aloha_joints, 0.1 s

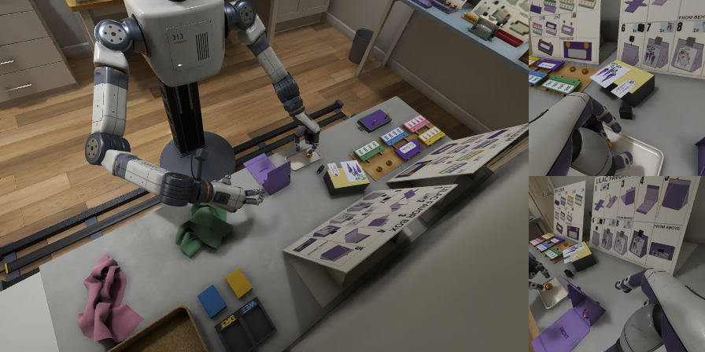R joints 52 29 -35 77 92 -69 13, 624 -83 111, -35 68 -65, 89 46 1, 96, tips 15 -12 123, 23 103 125, 7 106 125, -10 40 66, -21 39 60. L joints 29 28 -26 120 7 -98 82, 578 207 66, 34 -28 -90, -71 -70 -5, 17, tips 15 -25 125, 16 -69 125, 7 -44 74, -10 -40 66, -22 -39 60. Torso joints 582. Base. Camera 964 -326 802, -41 38 -83, 55 83 11
[0.511, 0.491, -0.456, 2.090, 0.125, -1.708, 1.432, 0.17, 0.015, -0.025, 0.125, 0.016, -0.069, 0.125, 0.007, -0.044, 0.074, -0.010, -0.040, 0.066, -0.022, -0.039, 0.060, 0.908, 0.514, -0.618, 1.345, 1.609, -1.199, 0.232, 1.00, 0.015, -0.012, 0.123, 0.023, 0.103, 0.125, 0.007, 0.106, 0.125, -0.010, 0.040, 0.066, -0.021, 0.039, 0.060, 0.582, 0.000, 0.000, 0.000]

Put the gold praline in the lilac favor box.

[0.495, 0.535, -0.394, 2.050, 0.201, -1.709, 1.400, 0.17, 0.015, -0.024, 0.124, 0.016, -0.069, 0.125, 0.007, -0.044, 0.073, -0.010, -0.040, 0.066, -0.021, -0.040, 0.059, 0.915, 0.524, -0.638, 1.343, 1.624, -1.186, 0.229, 1.00, 0.015, -0.012, 0.124, 0.023, 0.105, 0.125, 0.007, 0.106, 0.125, -0.010, 0.040, 0.065, -0.021, 0.040, 0.060, 0.584, 0.000, 0.000, 0.000]
